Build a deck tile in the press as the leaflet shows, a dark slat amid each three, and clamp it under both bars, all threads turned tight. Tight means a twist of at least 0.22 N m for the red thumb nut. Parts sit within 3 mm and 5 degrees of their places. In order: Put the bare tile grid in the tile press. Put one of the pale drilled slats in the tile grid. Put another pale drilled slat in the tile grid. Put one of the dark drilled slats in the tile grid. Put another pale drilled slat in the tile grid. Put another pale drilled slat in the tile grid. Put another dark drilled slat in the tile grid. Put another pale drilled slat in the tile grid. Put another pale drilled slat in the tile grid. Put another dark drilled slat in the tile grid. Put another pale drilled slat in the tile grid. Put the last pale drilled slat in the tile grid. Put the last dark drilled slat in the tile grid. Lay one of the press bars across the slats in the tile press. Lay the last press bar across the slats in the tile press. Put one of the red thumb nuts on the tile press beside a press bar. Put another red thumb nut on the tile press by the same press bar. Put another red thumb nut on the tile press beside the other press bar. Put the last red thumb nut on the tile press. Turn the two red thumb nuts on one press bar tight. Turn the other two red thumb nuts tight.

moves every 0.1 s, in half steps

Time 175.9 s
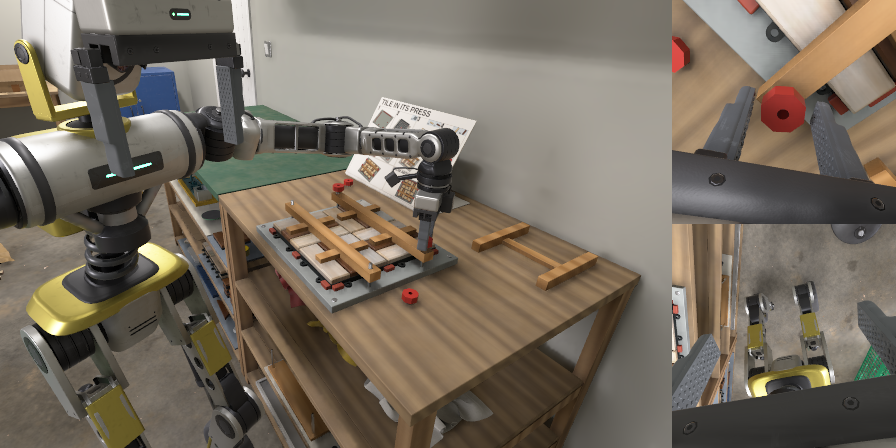C527 R465526340500600500443500418110e396488327 L551606438500600500540500592046e503563490

L495446489500482500506
L486438467500452500500
L478448448500420500500
L476470436500402500500e518488465
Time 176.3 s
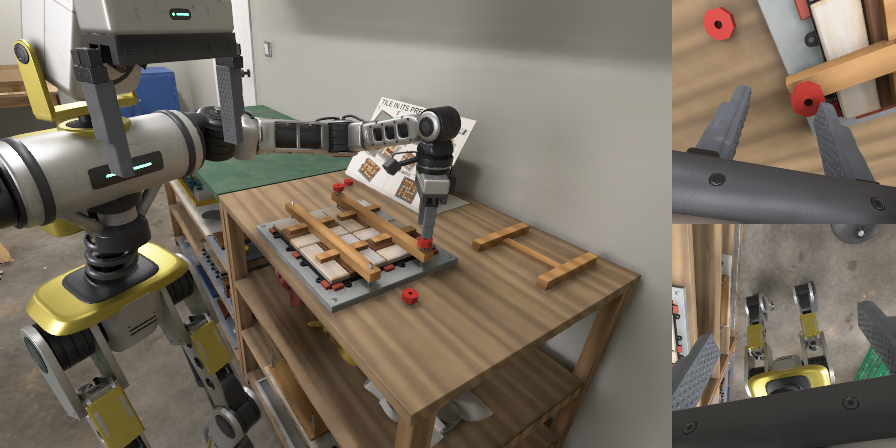C527 R465526340500600500443500418110e396488327 L548594431500600500506500600052e505562485

L474490435500396500500e517490466
L474506435500396500500e515488468
L474524435500398500500e513500467
L477554446500414500500e507516475
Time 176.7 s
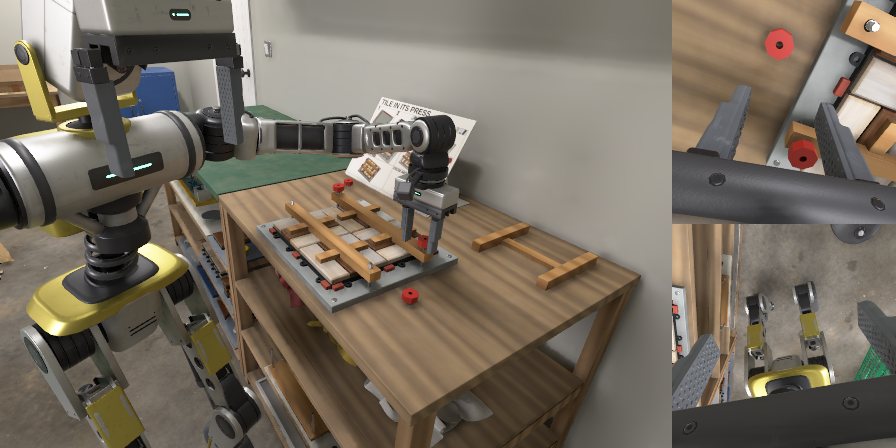C527 R465526340500600500443500418110e396489327 L542597415501600500429500571052e509560477

L483582459498434501500e501532483
L491578478498462501500
L497558490500486500500
L499530498500496500500
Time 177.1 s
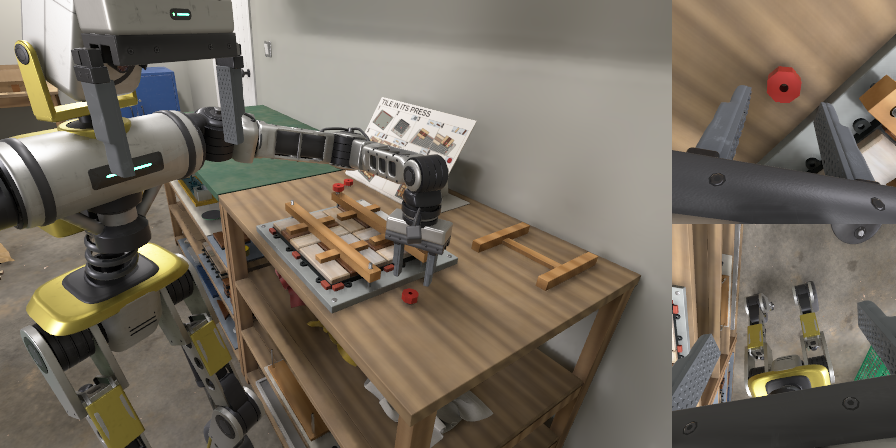C527 R465526340500600500443500418110e396489327 L540612411500600500414500552052e509566475

L500510500
hold
hold
L501510502500494500492
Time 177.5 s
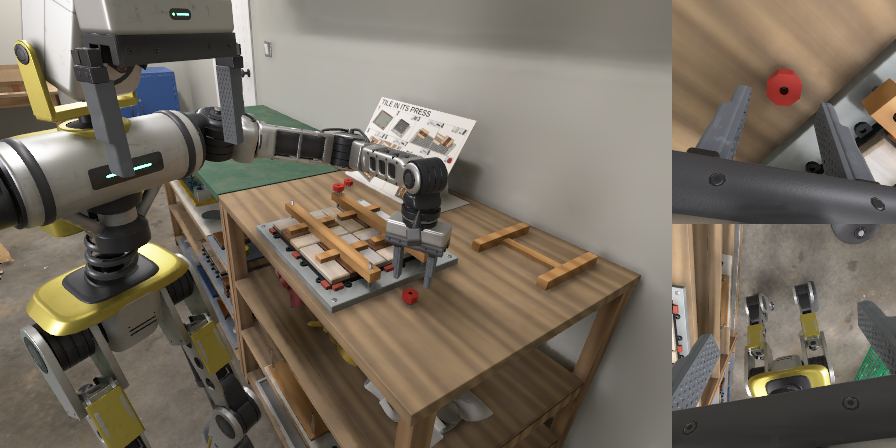C527 R465526340500600500443500418110e396489327 L540612411500600500414500551049e508566475

L501524504500488500500
L501536504501484502500
L501542502501484502500
L500540500500490500500
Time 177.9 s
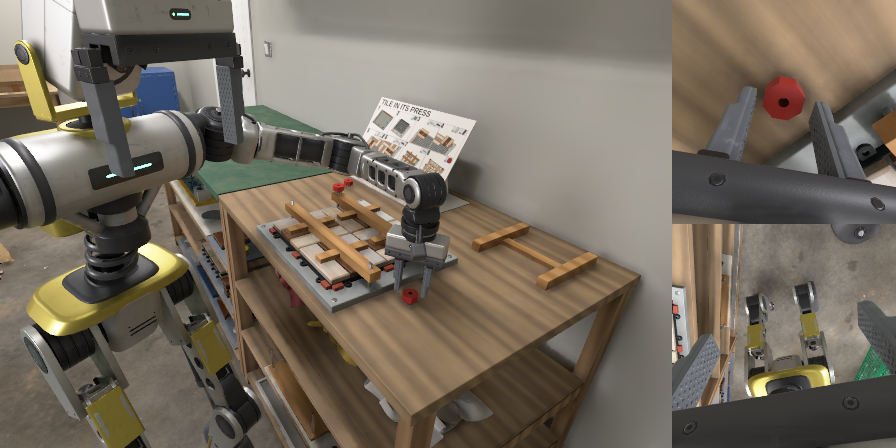C527 R465526340500600500443500418110e396489327 L540620411499600500409499541044e508569475

L500530500
L500516500
hold
hold
L500500500500500500478
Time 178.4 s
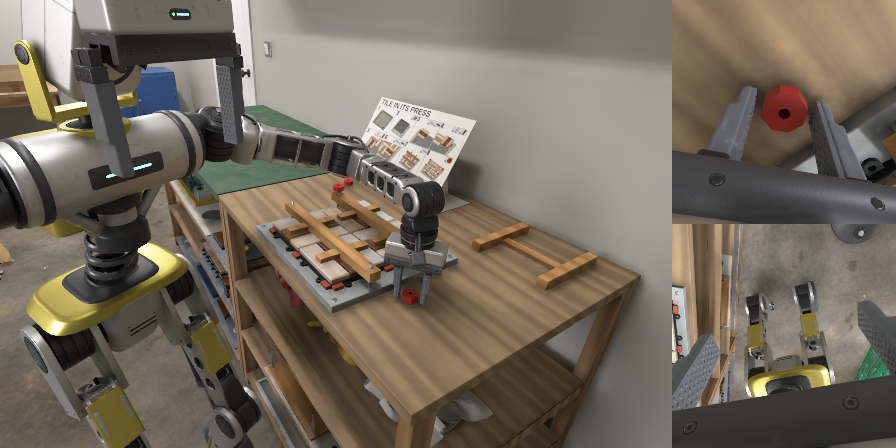C527 R465526340500600500443500418110e396489327 L540623411500600500409500541044e507570475

hold
hold
hold
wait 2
L500470500
